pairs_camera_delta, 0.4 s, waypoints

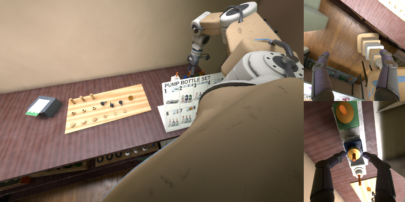R 252 -183 781, 0 60 80, -7 80 -60, 42, tips 0 -29 146, 0 29 146. L -462 174 101, 0 60 80, 67 -60 44, 126, tips 0 75 146, 0 -74 147. Base. Head -48 53. Camera 1465, 0 -60 -80

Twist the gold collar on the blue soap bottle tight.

R: position x=+1 y=+0 z=+0 rotation rx=-0.1 ry=-29.4 rz=-38.9 grip=+1 thumb thumb_x=+0 thumb_y=+0 thumb_z=+0 index index_x=+0 index_y=+0 index_z=+0 | L: position x=+0 y=+0 z=+0 rotation rx=+0.0 ry=+0.1 rz=-0.1 | base forward=+0 left=+0 turn_left=+0.0
